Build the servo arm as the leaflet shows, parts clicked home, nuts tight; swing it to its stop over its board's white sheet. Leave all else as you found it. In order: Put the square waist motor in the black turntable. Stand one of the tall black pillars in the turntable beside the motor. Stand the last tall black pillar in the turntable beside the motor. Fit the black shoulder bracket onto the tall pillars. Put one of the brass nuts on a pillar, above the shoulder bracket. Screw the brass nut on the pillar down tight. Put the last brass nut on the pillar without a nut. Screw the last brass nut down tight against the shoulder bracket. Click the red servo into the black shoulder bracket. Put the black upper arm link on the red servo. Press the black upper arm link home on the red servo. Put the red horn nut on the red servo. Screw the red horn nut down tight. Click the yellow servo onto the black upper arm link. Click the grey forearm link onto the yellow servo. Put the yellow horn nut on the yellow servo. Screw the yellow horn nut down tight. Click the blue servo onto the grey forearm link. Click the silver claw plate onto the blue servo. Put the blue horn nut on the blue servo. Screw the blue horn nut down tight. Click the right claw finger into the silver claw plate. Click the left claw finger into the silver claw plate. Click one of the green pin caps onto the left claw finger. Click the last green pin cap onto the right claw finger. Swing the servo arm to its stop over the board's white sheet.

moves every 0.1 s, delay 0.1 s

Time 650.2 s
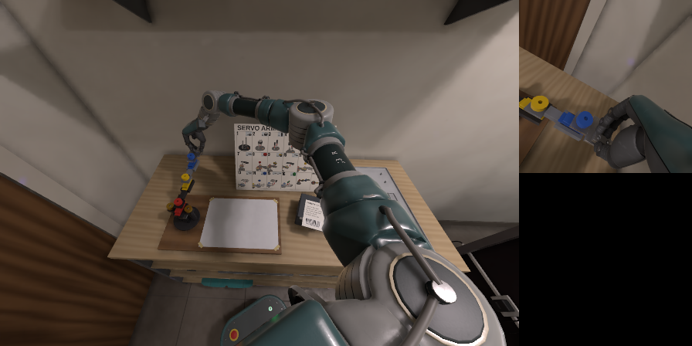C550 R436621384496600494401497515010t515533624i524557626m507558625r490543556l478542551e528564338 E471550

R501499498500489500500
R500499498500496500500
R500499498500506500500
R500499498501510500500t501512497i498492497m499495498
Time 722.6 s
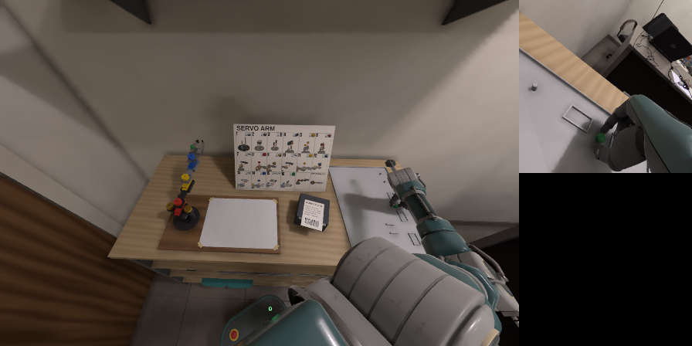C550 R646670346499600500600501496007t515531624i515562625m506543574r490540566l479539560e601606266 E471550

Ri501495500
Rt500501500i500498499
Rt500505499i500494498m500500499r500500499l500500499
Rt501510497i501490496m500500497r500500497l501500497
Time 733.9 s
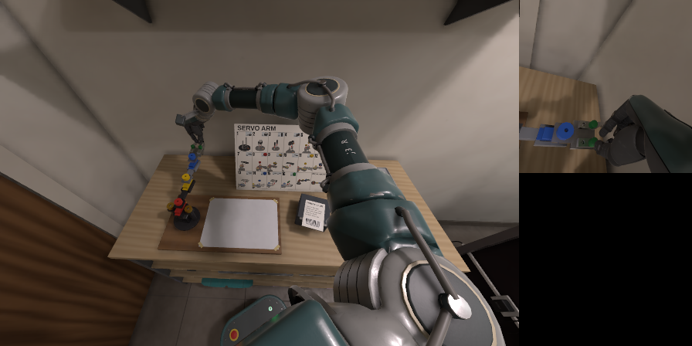C550 R437614387500600500416500555000t515535625i516556626m507544574r490540566l479540559e531553338 E471550

R500506498t500505500
R500506498i500497499
R499505498t500506498i501493498m499500499
R499505499t501510496i502489496m500500497r500500497l500500498
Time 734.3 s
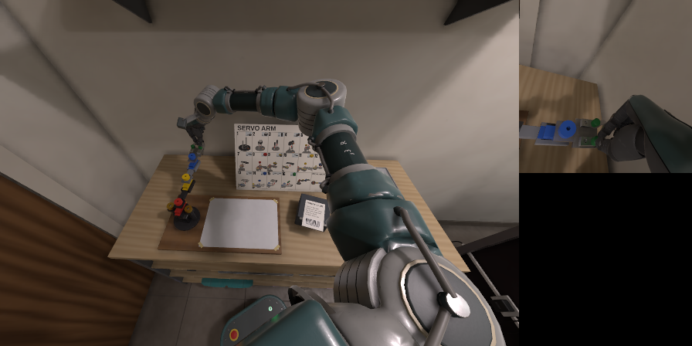C550 R437616387500600500416500555000t515540625i517552626m507544574r490540566l479540559e531554338 E471550

R500506499t500505498i501494498
R500507498t500508497i501491497m500500497r500500497l500500497
R500509499t501512496i502488495m500500497r500500497
R500511499m500500497l501501498
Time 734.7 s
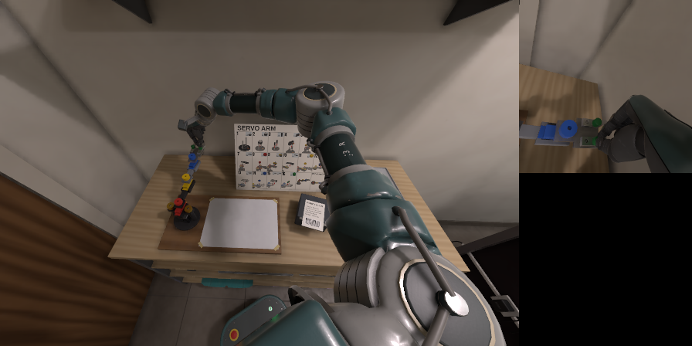C550 R437618387499600500416499555000t515540624i517551625m507544571r490540563l478540557e531555339 E471550

R500512499m500500497r500500497l501501498
Rt501509497i501490496m500500497r500501497l501501498
Rt500507498i500492497m500500497l500500498
R500506497m500501499r500501499l500500499
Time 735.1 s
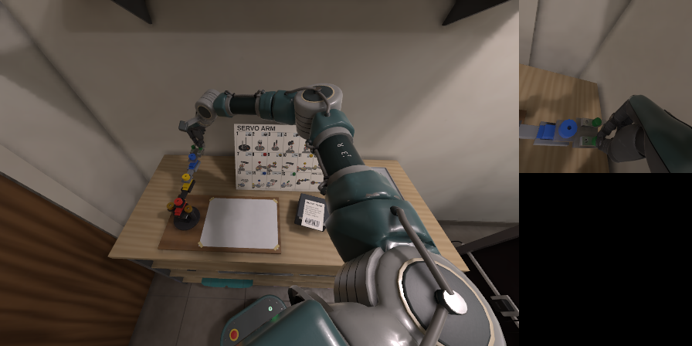C550 R437619388499600500417499555000t515540624i518550625m506544567r490541559l479541554e530556339 E471550

R501502497
R501499497t501509497m500500501
R500497497t501510497i502490497m500500499
R500495497t501511496i502489496r500501499l500501499
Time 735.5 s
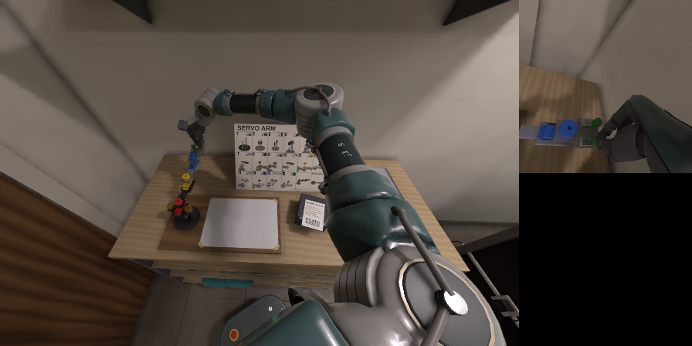C550 R437618387499600500416500555000t515540624i517551625m506544566r490541559l478541553e530555339 E471550

R500493497t501512496i502488496m500500498r500501498
Rt501506499i500496499r500501499
R500497498t501506499i500498499m500500503r500500502l501499502
Rt502512496i502491496m500500503
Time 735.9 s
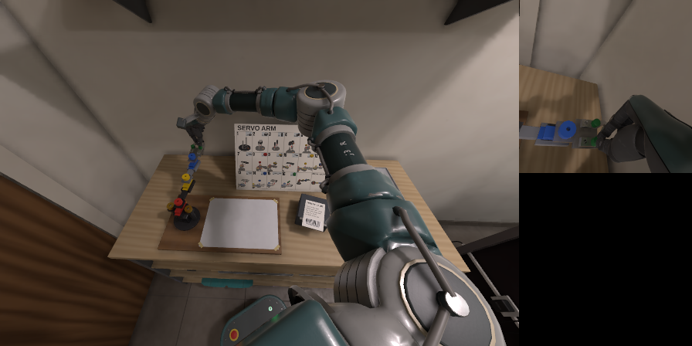C550 R437616387500600500416500555000t514540625i517550625m506544564r490542557l478541552e531554338 E471550

Rt501514495i502487495m500500501r500500501l501500500
R500499498500501500500i502488495m500500498r500500498
R500499498500505500500t501506498i501494498m500499500r499500500l501500500
R500499498500509500500t501494500i499506500m500499505r500498503l500500503e495492500
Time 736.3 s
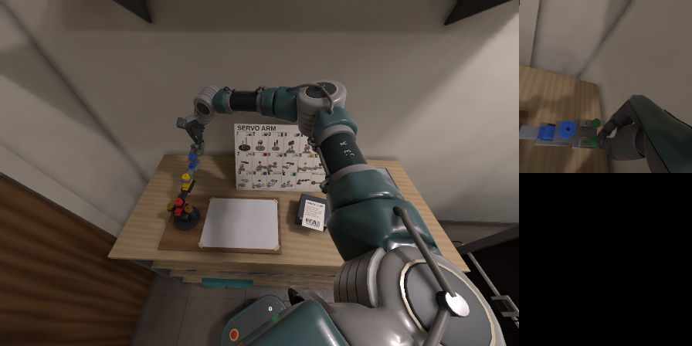C550 R437616387500600500417500556000t514542624i517551625m506544566r490542558l479541553e531554338 E471550

R500500498501511500500t501486500i499515501m500500506r500497504l500498505
R499499498501511500500t501486500i499515500m500500506r500499506l500499503
R500500498500511499500i499511500m500500502
R500500498500510499500m500500502r500501503l500500502
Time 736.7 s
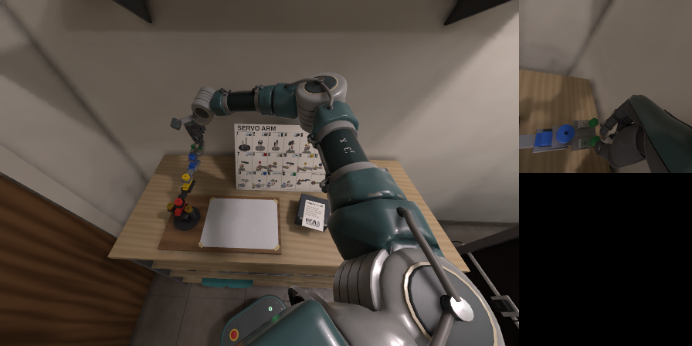C550 R437616387500600500428500569010t515529624i516565626m507544572r490540564l479540557e530550338 E471550

R500503498500506500500m500500502
R500507498r500500501
R500510498
R500509499
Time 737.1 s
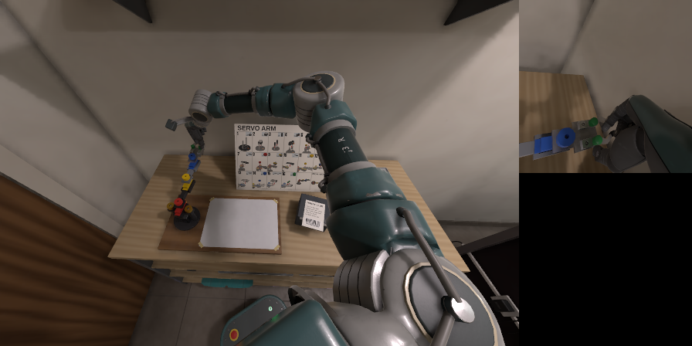C550 R437617387500600500433500574014t515527624i515567626m507543574r490540566l478539559e529550338 E471550

R500505499
R500501498
hold
hold
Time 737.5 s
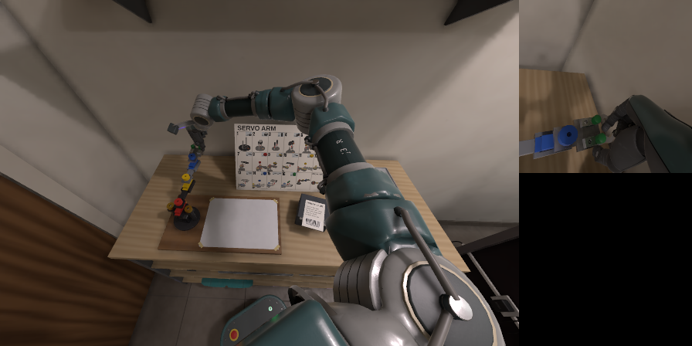C550 R438620387500600500433500574014t515527624i515567626m507543574r490540566l478539559e529552338 E471550

Rt500503500i500497500
Rt500505500i500495500
hold
Rt499504500i500495500
Rt500504500i501495500
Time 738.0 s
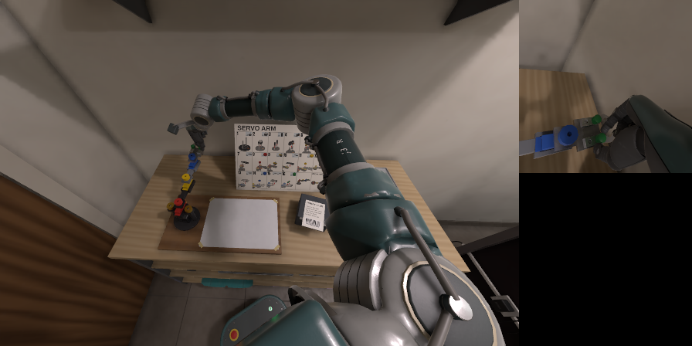C550 R438620387500600500433500574007t515531624i515563626m507543574r490540566l478539559e529552338 E471550

Rt500504500i501495500
Rt500504500i500498500
Rt501505498i501493497m500500499r500500499
Rt501511496i502487495m500500497r500500497l501500498
Rt502516494i503482493
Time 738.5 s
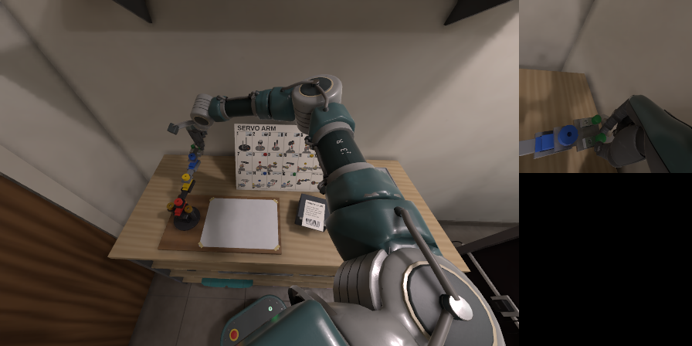C550 R438620387500600500433500574003t515534625i516560626m507543574r490540566l478539559e529552338 E471550

Rm500500497r500500497l501500497
R500498498m500500497r500500497
R500496498m500500497r500500497l500500498
R499496498m500500497r500500497l500500498
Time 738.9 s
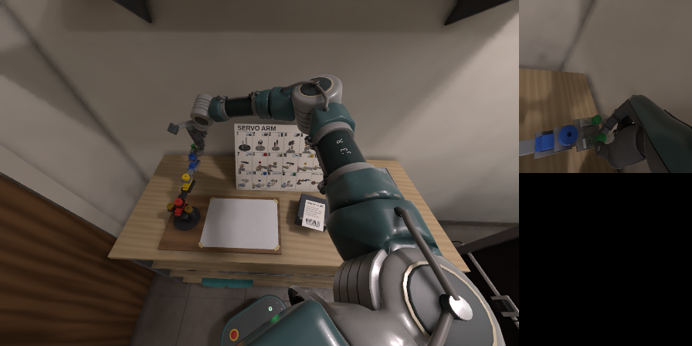C550 R438620387500600500433500574002t515534624i516558625m507544570r490540562l479540556e529552338 E471550

R499496499
R500496499t502516494m500500497r500501497l500501498
hold
hold
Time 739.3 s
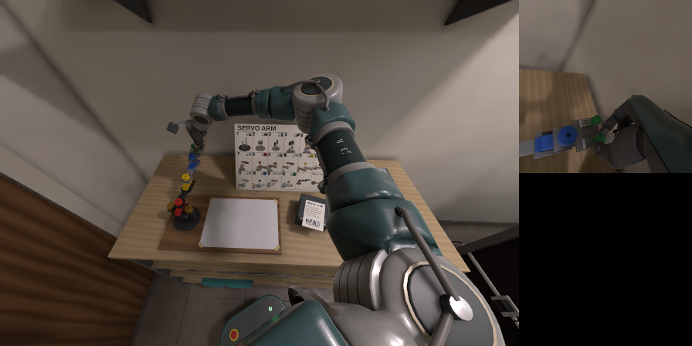C550 R438619386500600500433500574002t515534624i516558625m507544567r490540559l479540554e529551338 E471550

Rt501517494m500500497r500501498l500501498
Rt501513496i502488496m500500498
Rt500504499i500496499m500500499r499500500l501500500
Rt500499500i500501500m500500502r500499501l500499501
Rt500499500i500501500
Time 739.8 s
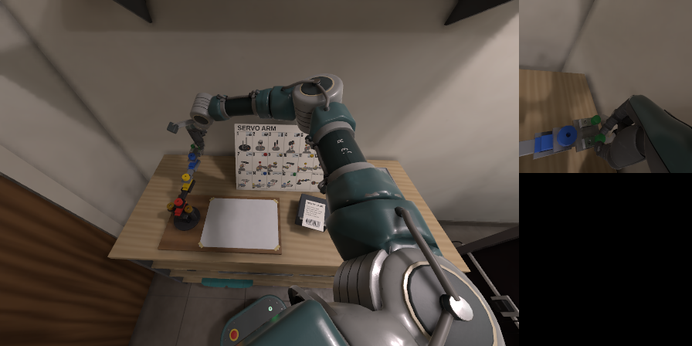C550 R438619387500600500433500574003t515533624i516558625m507544564r490541557l478541552e529551338 E471550

Rt500499500i500502500
Rt500498500i500502500
Rt500495500i499505500m500500501r500500501l501500501
Ri499505500m500500502r500500502l501499504
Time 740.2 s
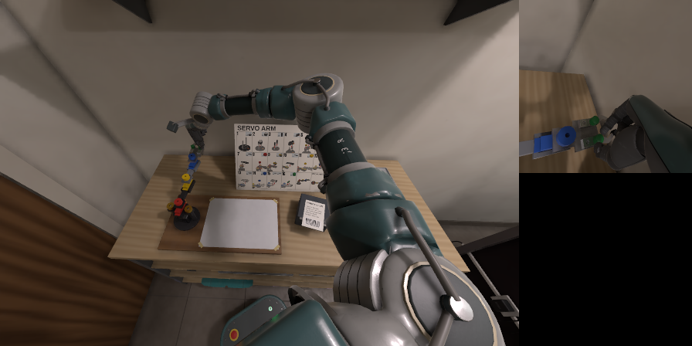C550 R438619387500600500433500574006t515531624i516561625m507544566r490540558l478540553e529551338 E471550

Rr500501505
Rm500500502r500500504
R500499498i500501500m499500502l500500502
R500494498r500500502l500500502
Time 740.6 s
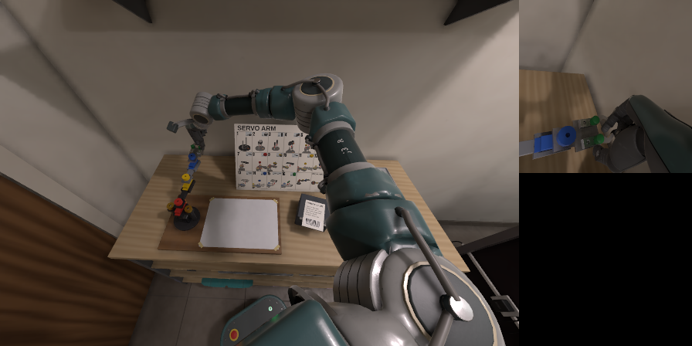C550 R438619387500600500433500574012t515528624i515565626m507544569r491541563l479539557e529551338 E471550

R500488498m500500502r500500502
R499483498m500500502l500500502
R499482498m500500502r500500502
R499489498m500500502
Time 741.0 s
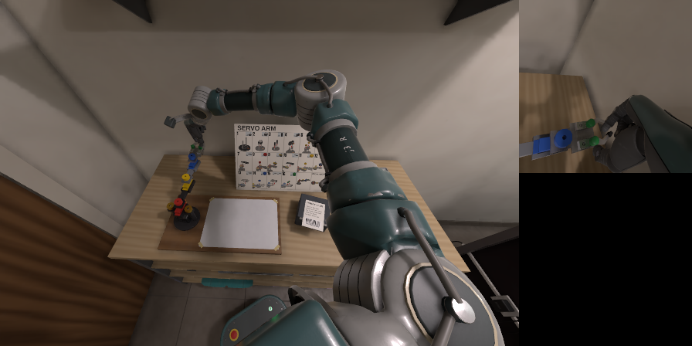C550 R437613387500600500433500574013t515527624i515566626m506544571r491540565l479539559e530550338 E471550

R500496498m500500502
Rm500500502
Rm500500502
R499499497500499500500t500497500i500503500
R497499492500491500500t500495500i500505500e501501500
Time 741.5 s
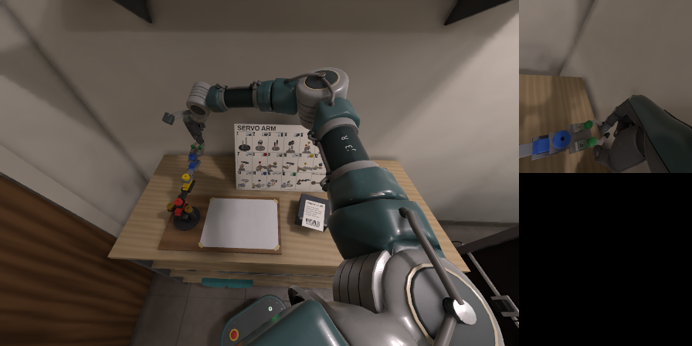C550 R438612387500600500433500574013t515527624i515566626m506543574r491540566l479539559e530548338 E471550

R494500486501481500500t500496500e502505501
R492500482501474500500e504511501
R490500479500470500500e501515501
R491501480500471500500e498516501
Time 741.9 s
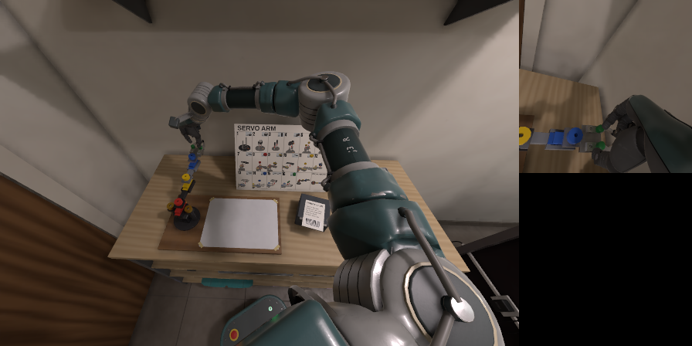C550 R434612380500600500411500545019t515523624i515571626m506544574r491540566l479539559e531552338 E471550

R492502482500475500500e495517501
R494507487500481500500e494514500
R496510491500488500500e495512500
R498507494500495500500
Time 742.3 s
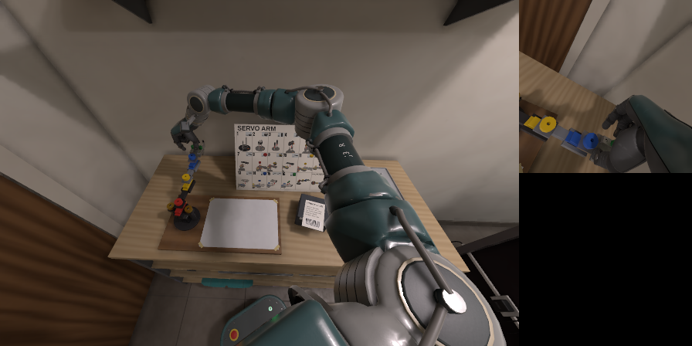C550 R432615374500600500401500517019t515523624i515571626m506544574r491540566l479539559e530557338 E471550

R500502497
hold
R500499498500500500500
R499500498
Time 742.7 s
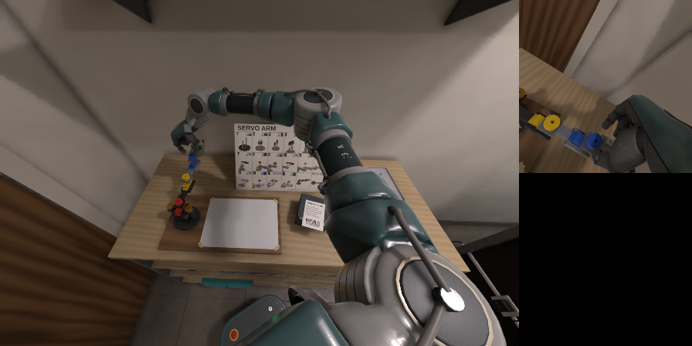C550 R432615374500600500401500516019t515523624i515571626m506544574r491540566l479539559e530558338 E471550

R500506498
R501512498
R501514499
R500511499
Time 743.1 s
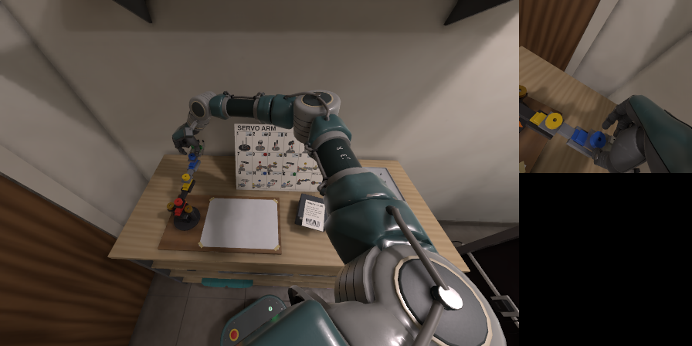C550 R432619374500600500401500516019t515523624i515571626m506544574r491540566l479539559e530559338 E471550

R502506498500501500500
R506502496500504500500
R512500495500508500500
R517499494500510500500
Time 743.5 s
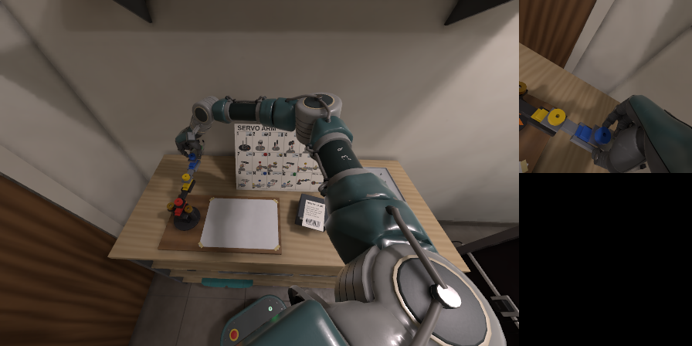C550 R435621373500600500403500522021t515523624i515574626m506544574r491540566l479539559e533560338 E471550

R522499493500514499500i500496499e521487499
R526500490500517499500i500495499e524482498
R526500488500518500500i500494499
R525500486500518500500i500494499
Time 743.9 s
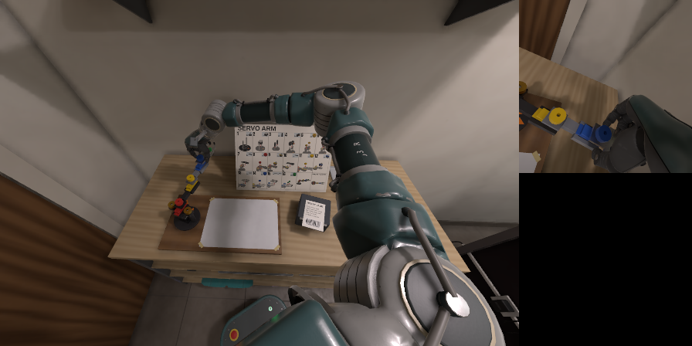C550 R444622371500600500409500541021t515523624i515574626m506544574r491540566l479539559e541554338 E471550

R524500484500518499500i500494499
R523500482500518499500i500494499
R522499481499518500500i500494499
R520499480499518500500e513498497
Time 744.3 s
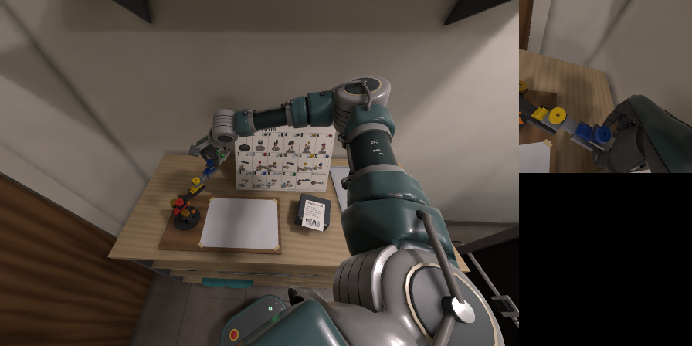C550 R454622364500600501424500564020t515523624i515572625m506544574r491540566l479539559e551551336 E471550

R518500478500518500500i500494499
R517500476500517500500i501494500
R516500475500517499500
R514499475500518499500i501494500
